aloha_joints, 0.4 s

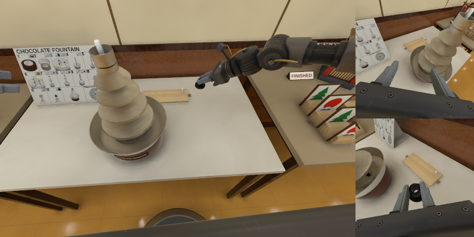R joints 101 42 -115 95 -21 7 -88, 660 -163 226, 42 64 -64, 84 -55 1, 25. L joints 97 87 -71 115 -57 25 -93, 490 408 389, 55 -61 -57, -74 -67 0, 73. Torso joints 670. Base. Camera 125 -7 639, 62 -6 -78, -9 -100 0
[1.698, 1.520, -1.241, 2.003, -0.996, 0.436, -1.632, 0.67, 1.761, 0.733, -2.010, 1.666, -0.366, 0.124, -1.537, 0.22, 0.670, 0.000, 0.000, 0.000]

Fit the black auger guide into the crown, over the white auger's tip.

[1.699, 1.520, -1.240, 2.004, -0.997, 0.436, -1.631, 0.67, 1.966, 0.703, -1.941, 1.911, -0.514, 0.021, -1.271, 0.00, 0.670, 0.000, 0.000, 0.000]
